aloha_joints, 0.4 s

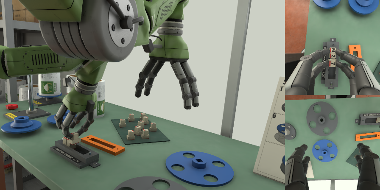R joints -14 -51 92 76 111 158 35, 367 -127 213, 0 0 -100, 0 100 0, 126, tips 18 -74 147, 18 74 147, -18 74 147, -18 -74 147. L joints -40 -47 59 86 99 149 -25, 271 139 75, -1 42 -91, 100 2 0, 13, tips 18 14 147, 18 -14 146, -18 -15 147, -18 15 147. Torso joints 784. Base. Camera -105 -446 335, 75 63 -21, 65 -76 5
[-0.705, -0.827, 1.032, 1.496, 1.720, 2.609, -0.444, 0.10, 0.018, 0.014, 0.147, 0.018, -0.014, 0.146, -0.018, -0.015, 0.147, -0.018, 0.015, 0.147, -0.242, -0.896, 1.605, 1.324, 1.938, 2.762, 0.609, 1.00, 0.018, -0.074, 0.147, 0.018, 0.074, 0.147, -0.018, 0.074, 0.147, -0.018, -0.074, 0.147, 0.784, 0.000, 0.000, 0.000]

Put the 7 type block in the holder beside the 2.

[-0.703, -0.776, 0.936, 1.510, 1.780, 2.540, -0.376, 0.10, 0.018, 0.014, 0.147, 0.018, -0.014, 0.147, -0.018, -0.007, 0.144, -0.018, 0.007, 0.144, -0.242, -0.896, 1.605, 1.324, 1.938, 2.762, 0.609, 1.00, 0.018, -0.074, 0.147, 0.018, 0.074, 0.147, -0.018, 0.074, 0.147, -0.018, -0.074, 0.147, 0.784, 0.000, 0.000, 0.000]
